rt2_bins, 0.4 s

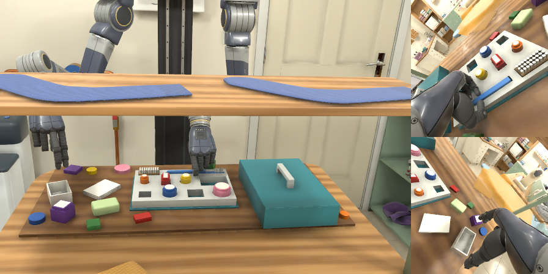R 520 -322 132, -1 0 -100, 92 40 0, 96, tips 15 -9 124, 24 102 125, 6 102 126, -10 40 66, -22 39 60. L 439 41 31, 1 1 -100, -100 2 -1, 4, tips 18 -32 106, 19 -57 108, 6 -45 63, -10 -42 56, -22 -42 51. Base. Camera 1468 -67 541, -93 12 -35, 11 99 4

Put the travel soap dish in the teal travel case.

0 136 127 87 129 128 122 1 128 128 128 128 129 127 128 128 128 128 128 128 128 128 128 128 128 140 128 128 128 215 128 132 128 128 121 127 128 129 135 128 129 133 128 129 132 128 128 128
